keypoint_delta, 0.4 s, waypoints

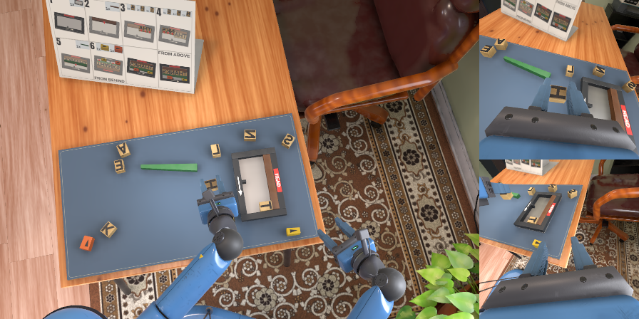R 243 1361 264, -46 57 68, 83 0 56, 46. L -72 1367 390, -22 52 82, 97 1 25, 33. Base. Camera 2211, 0 95 32, 100 0 0

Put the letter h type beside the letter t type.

L606507484515503498522503509 B500500500
